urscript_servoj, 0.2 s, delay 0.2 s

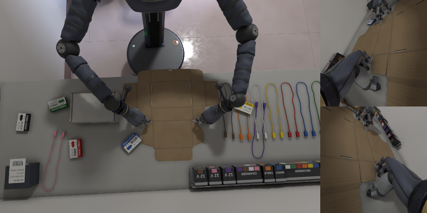R joints 59 37 -72 77 85 -41 -26, 626 -129 800, 7 10 -99, 58 80 12, 30, tips 16 16 107, 16 78 107, 6 44 74, -10 40 66, -21 39 59. L joints 56 37 -59 60 99 -56 -57, 649 216 800, 5 -11 -99, -47 87 -12, 29, tips 16 -16 107, 16 -78 107, 7 -43 74, -10 -40 66, -21 -39 59. Torso joints 663. Base. Camera 712 -42 1778, -14 2 -99, 9 100 1
servoj([1.0310, 0.6540, -1.2599, 1.3382, 1.4847, -0.7212, -0.4612]) # right
rq_move(176) # right
set_thumb([0.016, 0.016, 0.107]) # right
set_index([0.016, 0.078, 0.107]) # right
set_middle([0.006, 0.044, 0.074]) # right
set_ring([-0.010, 0.040, 0.066]) # right
set_little([-0.021, 0.039, 0.059]) # right
servoj([0.9837, 0.6482, -1.0353, 1.0556, 1.7249, -0.9705, -0.9951]) # left
rq_move(177) # left
set_thumb([0.016, -0.016, 0.107]) # left
set_index([0.016, -0.078, 0.107]) # left
set_middle([0.007, -0.043, 0.074]) # left
set_ring([-0.010, -0.040, 0.066]) # left
set_little([-0.021, -0.039, 0.059]) # left
set_torso([0.663])
set_base([0.000, 0.000, 0.0000])

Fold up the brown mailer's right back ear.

servoj([1.0567, 0.6150, -1.2810, 1.3178, 1.4488, -0.7549, -0.4091]) # right
rq_move(177) # right
set_ring([-0.010, 0.041, 0.067]) # right
set_little([-0.021, 0.039, 0.060]) # right
servoj([1.0035, 0.6270, -1.0662, 1.0648, 1.6788, -0.9720, -0.9330]) # left
set_thumb([0.016, -0.016, 0.106]) # left
set_index([0.016, -0.078, 0.108]) # left
set_middle([0.007, -0.043, 0.075]) # left
set_base([0.000, 0.000, -0.0002])
